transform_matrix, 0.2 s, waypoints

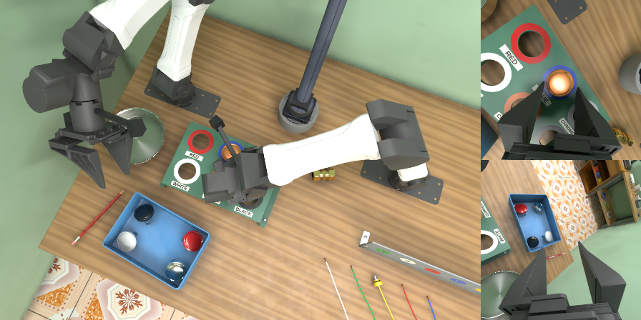R 354 -269 234, 69 29 -66, 72 -21 66, 60. L 182 -101 65, -30 -25 -92, -69 72 3, 58. Camera 444 20 950, -28 -11 -95, -38 93 0
right matrix: -0.050 0.723 0.689 0.354 0.934 -0.211 0.289 -0.269 0.355 0.657 -0.665 0.234; gripper: 0.060
left matrix: -0.659 -0.689 -0.302 0.182 -0.643 0.725 -0.249 -0.101 0.391 0.030 -0.920 0.065; gripper: 0.058

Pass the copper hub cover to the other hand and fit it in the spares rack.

right matrix: -0.050 0.724 0.688 0.354 0.934 -0.211 0.289 -0.269 0.355 0.657 -0.665 0.234
left matrix: -0.663 -0.687 -0.297 0.182 -0.641 0.726 -0.248 -0.102 0.386 0.025 -0.922 0.066; gripper: 0.061
